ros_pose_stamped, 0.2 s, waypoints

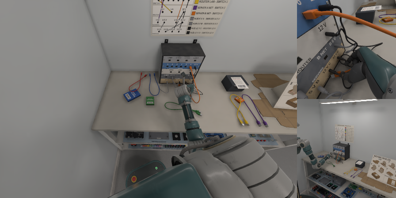R 528 -492 19, 71 -14 -69, -26 -96 -7, 11, tips 15 28 124, 15 64 125, 6 44 74, -10 40 66, -22 39 60. Base. Camera 115 -29 633, 54 -22 -82, -37 -93 0
pose: {position: {x: 0.5279, y: -0.4917, z: 0.0189}, orientation: {x: 0.910, y: -0.133, z: 0.393, w: 0.018}}
gripper: {position: 0.0110}
thumb: {thumb_x: 0.0148, thumb_y: 0.0277, thumb_z: 0.1244}
index: {index_x: 0.0152, index_y: 0.0637, index_z: 0.1248}
middle: {middle_x: 0.0063, middle_y: 0.0438, middle_z: 0.0740}
ring: {ring_x: -0.0101, ring_y: 0.0401, ring_z: 0.0657}
little: {little_x: -0.0216, little_y: 0.0389, little_z: 0.0596}
base: {forward: 0.0000, left: 0.0000, turn_left: 0.000}

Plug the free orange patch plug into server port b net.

pose: {position: {x: 0.5374, y: -0.4900, z: 0.0134}, orientation: {x: 0.911, y: -0.132, z: 0.391, w: 0.016}}
gripper: {position: 0.0123}
thumb: {thumb_x: 0.0150, thumb_y: 0.0278, thumb_z: 0.1244}
index: {index_x: 0.0152, index_y: 0.0688, index_z: 0.1258}
middle: {middle_x: 0.0062, middle_y: 0.0440, middle_z: 0.0741}
ring: {ring_x: -0.0102, ring_y: 0.0400, ring_z: 0.0658}
little: {little_x: -0.0208, little_y: 0.0389, little_z: 0.0589}
base: {forward: 0.0003, left: -0.0002, turn_left: 0.001}
